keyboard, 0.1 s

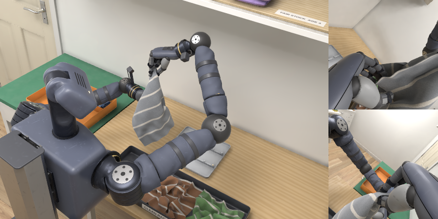R -10 744 1141, -33 94 0, -89 -31 32, 0, tips 13 36 125, 17 50 125, 6 45 63, -10 43 55, -22 42 50. L -3 936 1169, 11 0 -99, -99 0 -11, 30, tips 15 -24 124, 21 -70 125, 4 -70 126, -12 -71 122, -28 -72 109. Camera 1183, 3 62 78, 100 -5 0

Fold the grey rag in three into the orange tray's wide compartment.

-
